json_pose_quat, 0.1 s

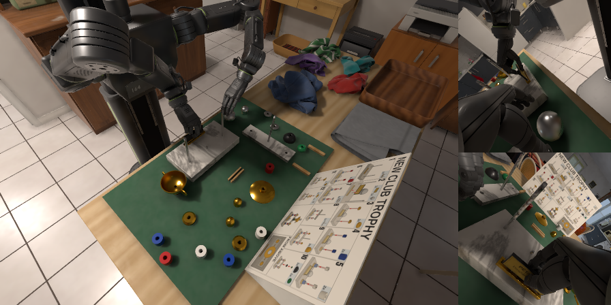R 337 0 77, 2 -7 -100, 100 -2 2, 1, tips 13 32 105, 20 44 106, 5 45 105, -8 35 47, -18 35 43. L 342 206 85, 0 0 -100, 0 100 0, 81, tips 13 10 103, 18 -89 104, 3 -90 105, -11 -90 102, -24 -88 86. Base. Camera 777 -321 657, -39 47 -79, 74 67 3
{"right": {"position": [0.337, 0.000, 0.077], "rotation": [0.034, 0.716, 0.698, -0.018], "gripper": 0.001, "thumb": [0.013, 0.032, 0.105], "index": [0.020, 0.044, 0.106], "middle": [0.005, 0.045, 0.105], "ring": [-0.008, 0.035, 0.047], "little": [-0.018, 0.035, 0.043]}, "left": {"position": [0.342, 0.206, 0.085], "rotation": [0.001, -0.002, 1.000, -0.002], "gripper": 0.081, "thumb": [0.013, 0.010, 0.103], "index": [0.018, -0.089, 0.104], "middle": [0.003, -0.090, 0.105], "ring": [-0.011, -0.090, 0.102], "little": [-0.024, -0.088, 0.086]}, "base": [0.000, 0.000, 0.000]}

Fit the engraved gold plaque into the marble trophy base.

{"right": {"position": [0.338, 0.002, 0.074], "rotation": [0.028, 0.716, 0.698, -0.004], "gripper": 0.000, "thumb": [0.014, 0.044, 0.100], "index": [0.018, 0.037, 0.103], "middle": [0.004, 0.040, 0.102], "ring": [-0.008, 0.034, 0.048]}, "left": {"rotation": [0.001, -0.001, 1.000, -0.001]}}
